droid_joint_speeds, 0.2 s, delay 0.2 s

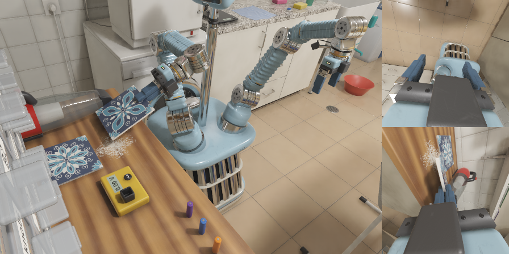R joints 29 -40 25 117 -69 86 -9, 200 -454 973, -3 -91 -41, -1 -41 91, 7. L joints -20 12 5 63 -21 113 19, 425 203 944, 0 0 -100, 0 -100 0, 94. Torso joints 249. Camera 842 -745 1450, -61 47 -64, 57 82 6

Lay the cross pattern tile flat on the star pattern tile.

[0.01, 0.05, -0.05, -0.05, -0.04, -0.04, -0.01, 0.99, 0.00, 0.00, 0.00, 0.00, 0.00, 0.00, 0.00, 0.00, 0.000]
